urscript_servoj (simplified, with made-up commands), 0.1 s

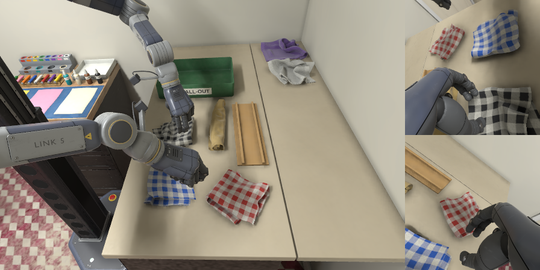R joints 65 75 -114 96 45 -38 53, 512 -251 127, -1 10 -99, 100 6 -1, 32, tips 15 23 125, 24 70 126, 6 70 125, -10 41 66, -22 40 59. L joints 30 55 -98 85 54 -51 2, 454 8 73, -7 12 -99, -52 84 14, 37, tips 15 -21 124, 23 -73 125, 6 -73 125, -10 -40 66, -22 -39 60. Torso joints 807. Base. Camera 602 -631 641, -8 71 -70, 100 4 -7
right: servoj([1.1302, 1.3155, -1.9839, 1.6807, 0.7912, -0.6602, 0.9267])
right: rq_move(169)
right: set_thumb([0.015, 0.023, 0.125])
right: set_index([0.024, 0.070, 0.126])
right: set_middle([0.006, 0.070, 0.125])
right: set_ring([-0.010, 0.041, 0.066])
right: set_little([-0.022, 0.040, 0.059])
left: servoj([0.5310, 0.9640, -1.7115, 1.4825, 0.9407, -0.8982, 0.0361])
left: rq_move(156)
left: set_thumb([0.015, -0.021, 0.124])
left: set_index([0.023, -0.073, 0.125])
left: set_middle([0.006, -0.073, 0.125])
left: set_ring([-0.010, -0.040, 0.066])
left: set_little([-0.022, -0.039, 0.060])
set_torso([0.807])
set_base([0.000, 0.000, 0.0000])

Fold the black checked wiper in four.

right: rq_move(170)
right: set_thumb([0.015, 0.022, 0.124])
right: set_middle([0.006, 0.071, 0.126])
right: set_little([-0.021, 0.040, 0.059])
left: servoj([0.5699, 0.9269, -1.6985, 1.5136, 0.8238, -0.9172, 0.1900])
left: set_middle([0.006, -0.072, 0.125])
left: set_little([-0.021, -0.039, 0.059])
